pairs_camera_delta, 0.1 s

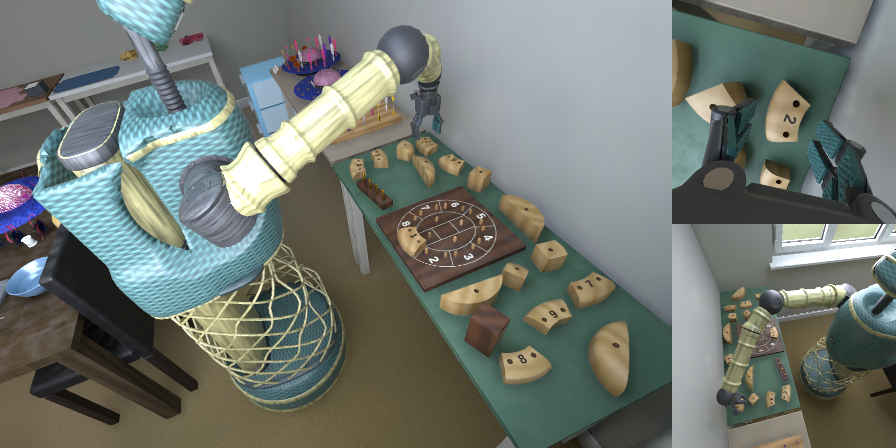R 359 -368 1303, 15 69 71, 95 -31 10, 77. Base. Camera 803, -15 -69 -71

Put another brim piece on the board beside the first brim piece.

position x=+1 y=+2 z=+2 | base forward=+0 left=+0 turn_left=+0.0
